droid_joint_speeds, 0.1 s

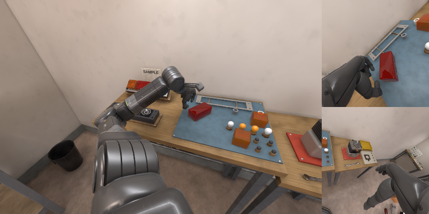R joints 122 26 -71 102 -95 107 -106, 432 -57 337, 0 0 -100, 100 0 0, 96, tips 15 -12 123, 21 106 124, 4 106 125, -13 107 122, -28 104 102. L joints -20 63 47 117 54 -85 37, 368 546 74, 6 -3 -100, -84 -54 -3, 19, tips 16 -23 107, 17 -71 107, 6 -43 74, -9 -40 66, -21 -39 60. Torso joints 247. Base. Head 69 36. Camera 64 84 484, 25 76 -61, 93 -36 -8

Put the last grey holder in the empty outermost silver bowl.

[0.00, 0.00, 0.00, 0.00, 0.00, 0.00, 0.00, 0.00, 0.000, 0.000, 0.000, 0.000, 0.000, 0.000, 0.000, 0.000, 0.000, 0.000, 0.000, 0.000, 0.000, 0.000, 0.000, 0.40, 1.13, -1.26, -0.41, 0.26, 0.72, 0.92, 0.79, 0.000, 0.000, 0.000, 0.000, 0.000, 0.000, 0.000, 0.000, 0.000, 0.000, 0.000, 0.000, 0.000, 0.000, 0.000, -0.001, 0.000, 0.000, 0.00, 0.00, 0.00]
